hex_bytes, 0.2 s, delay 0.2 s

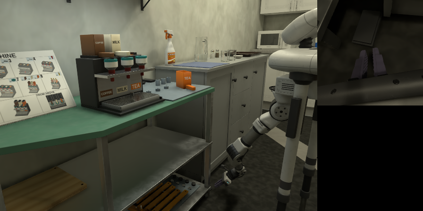R 404 1062 1529, -69 70 18, 25 0 97, 13. Base. Camera 1103, -1 27 96, 100 3 0

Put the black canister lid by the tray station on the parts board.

8707E088A77F7D386A5E1800800800
